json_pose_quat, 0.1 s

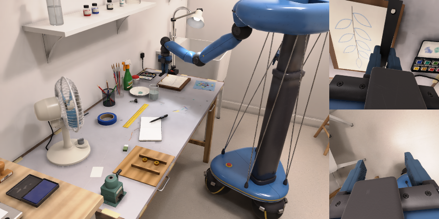R 364 -410 896, 36 -24 -90, -80 -57 -16, 80. L 613 461 866, 0 0 -100, 73 68 0, 17. Base. Camera -1271 1244 1660, 81 -34 -48, -38 -93 2
{"right": {"position": [0.364, -0.410, 0.896], "rotation": [0.024, 0.859, -0.461, 0.221], "gripper": 0.080}, "left": {"position": [0.613, 0.461, 0.866], "rotation": [0.001, 0.398, 0.917, -0.001], "gripper": 0.017}, "base": [0.000, 0.000, 0.000]}

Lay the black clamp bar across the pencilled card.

{"left": {"position": [0.633, 0.438, 0.861], "rotation": [0.003, 0.383, 0.924, 0.000], "gripper": 0.000}}
